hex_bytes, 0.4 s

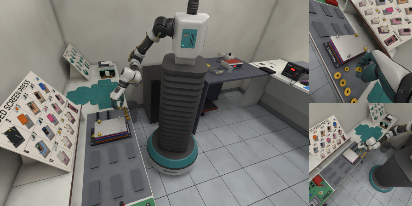R -217 599 750, 0 100 -1, -66 -1 -75, 11, tips 15 34 124, 24 59 125, 6 60 125, -10 40 58, -21 40 53. Base. Camera 702, 2 60 80, 100 -3 0

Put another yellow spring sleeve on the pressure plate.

C56ADC7AE7F17F1807FFF8008008008008008008008008007F28087F7800800800800800800
